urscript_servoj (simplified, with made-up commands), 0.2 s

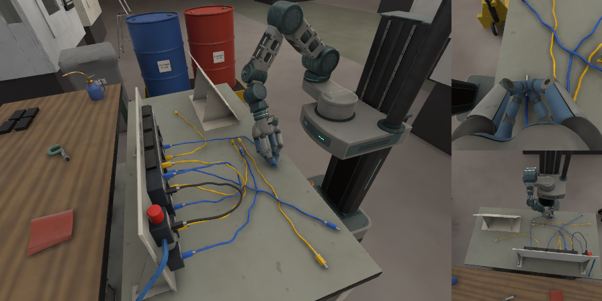R joints 92 -98 41 116 -41 18 60, 367 81 36, -7 62 -78, 76 -48 -45, 0, tips 0 -5 157, 11 0 158, 0 14 160, -14 0 160. Torso joints 586. Base. Camera 693 653 632, -18 -74 -65, -96 28 -6
servoj([1.5980, -1.7026, 0.7096, 2.0329, -0.7186, 0.3074, 1.0500])
rq_move(255)
set_thumb([0.000, -0.005, 0.157])
set_index([0.011, 0.000, 0.158])
set_middle([0.000, 0.014, 0.160])
set_ring([-0.014, 0.000, 0.160])
set_torso([0.586])
set_base([0.000, 0.000, 0.0000])

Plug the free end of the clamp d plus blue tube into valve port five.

servoj([1.5971, -1.7014, 0.7000, 2.0353, -0.7202, 0.3135, 1.0551])
set_thumb([0.000, 0.021, 0.138])
set_index([-0.028, 0.000, 0.126])
set_middle([0.000, -0.029, 0.126])
set_ring([0.030, 0.000, 0.125])
set_base([0.000, 0.000, 0.0003])
